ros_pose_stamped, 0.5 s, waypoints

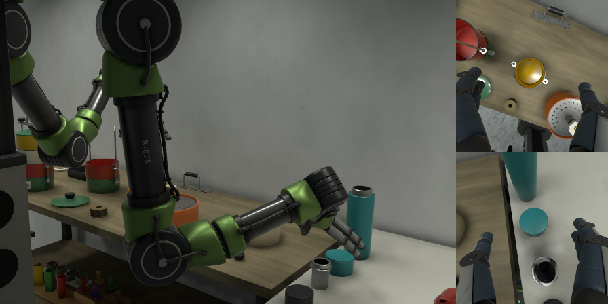R 542 -369 893, 66 -9 -74, -14 -99 0, 126, tips 0 -75 146, 12 74 147, -12 74 147. L 651 358 1039, 30 10 -95, 29 -96 -1, 126, tips 0 85 140, 12 -84 140, -12 -84 141. Base. Camera -449 -790 1322, 79 58 -21, 59 -81 2
right_pose: {position: {x: 0.5416, y: -0.3687, z: 0.8929}, orientation: {x: 0.931, y: -0.064, z: 0.358, w: 0.025}}
right_gripper: {position: 0.1261}
right_thumb: {thumb_x: 0.0000, thumb_y: -0.0749, thumb_z: 0.1456}
right_index: {index_x: 0.0115, index_y: 0.0736, index_z: 0.1467}
right_middle: {middle_x: -0.0115, middle_y: 0.0736, middle_z: 0.1467}
left_pose: {position: {x: 0.6509, y: 0.3577, z: 1.0393}, orientation: {x: -0.977, y: -0.143, z: -0.159, w: 0.028}}
left_gripper: {position: 0.1261}
left_thumb: {thumb_x: 0.0000, thumb_y: 0.0849, thumb_z: 0.1396}
left_index: {index_x: 0.0115, index_y: -0.0837, index_z: 0.1404}
left_middle: {middle_x: -0.0115, middle_y: -0.0840, middle_z: 0.1410}
base: {forward: 0.0000, left: 0.0000, turn_left: 0.000}

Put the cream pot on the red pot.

right_pose: {position: {x: 0.5417, y: -0.3691, z: 0.8927}, orientation: {x: 0.931, y: -0.064, z: 0.358, w: 0.024}}
left_pose: {position: {x: 0.6397, y: 0.1532, z: 0.9769}, orientation: {x: -0.989, y: 0.026, z: -0.149, w: -0.005}}
left_index: {index_x: 0.0115, index_y: -0.0838, index_z: 0.1403}
left_middle: {middle_x: -0.0115, middle_y: -0.0841, middle_z: 0.1409}
